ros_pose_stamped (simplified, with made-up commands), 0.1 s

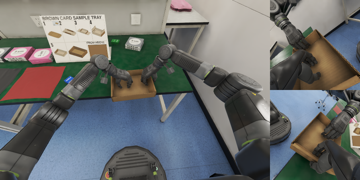R 549 -154 26, 2 -19 -98, -6 98 -19, 23, tips 15 28 124, 21 65 125, 4 67 125, -13 64 121, -28 66 109. L 541 12 18, 0 -1 -100, -5 100 -1, 30, tips 15 -25 124, 21 -70 125, 4 -69 125, -12 -70 121, -28 -72 109. Base. Head -6 46. Camera 146 -8 530, 57 -7 -82, -10 -99 2
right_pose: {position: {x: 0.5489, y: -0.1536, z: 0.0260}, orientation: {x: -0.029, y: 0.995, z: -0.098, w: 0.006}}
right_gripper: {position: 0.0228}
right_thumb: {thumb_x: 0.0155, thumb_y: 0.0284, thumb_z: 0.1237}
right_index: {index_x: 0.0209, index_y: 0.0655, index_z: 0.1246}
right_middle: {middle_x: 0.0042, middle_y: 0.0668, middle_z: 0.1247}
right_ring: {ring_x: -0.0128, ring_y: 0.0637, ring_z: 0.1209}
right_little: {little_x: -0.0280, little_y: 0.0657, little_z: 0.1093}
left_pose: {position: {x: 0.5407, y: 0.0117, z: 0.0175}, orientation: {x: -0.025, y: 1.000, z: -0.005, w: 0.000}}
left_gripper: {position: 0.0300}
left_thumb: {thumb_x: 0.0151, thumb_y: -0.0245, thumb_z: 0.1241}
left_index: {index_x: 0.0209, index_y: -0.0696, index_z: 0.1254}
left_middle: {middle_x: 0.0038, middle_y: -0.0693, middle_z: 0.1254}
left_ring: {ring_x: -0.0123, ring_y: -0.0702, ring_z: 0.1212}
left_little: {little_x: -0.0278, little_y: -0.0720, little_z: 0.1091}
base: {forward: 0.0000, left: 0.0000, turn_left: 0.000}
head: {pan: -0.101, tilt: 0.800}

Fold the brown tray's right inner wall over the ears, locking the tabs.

right_pose: {position: {x: 0.5486, y: -0.1568, z: 0.0214}, orientation: {x: -0.029, y: 0.995, z: -0.097, w: 0.002}}
right_gripper: {position: 0.0075}
right_thumb: {thumb_x: 0.0165, thumb_y: 0.0444, thumb_z: 0.1197}
right_index: {index_x: 0.0209, index_y: 0.0584, index_z: 0.1229}
right_middle: {middle_x: 0.0042, middle_y: 0.0619, middle_z: 0.1237}
right_ring: {ring_x: -0.0127, ring_y: 0.0621, ring_z: 0.1205}
right_little: {little_x: -0.0280, little_y: 0.0636, little_z: 0.1093}
left_pose: {position: {x: 0.5391, y: 0.0118, z: 0.0031}, orientation: {x: -0.024, y: 1.000, z: -0.010, w: -0.003}}
left_gripper: {position: 0.0298}
left_thumb: {thumb_x: 0.0131, thumb_y: -0.0245, thumb_z: 0.1251}
left_index: {index_x: 0.0209, index_y: -0.0693, index_z: 0.1258}
left_middle: {middle_x: 0.0038, middle_y: -0.0695, middle_z: 0.1258}
left_ring: {ring_x: -0.0122, ring_y: -0.0703, ring_z: 0.1209}
left_little: {little_x: -0.0273, little_y: -0.0716, little_z: 0.1090}
base: {forward: -0.0001, left: 0.0000, turn_left: 0.000}
head: {pan: -0.104, tilt: 0.800}
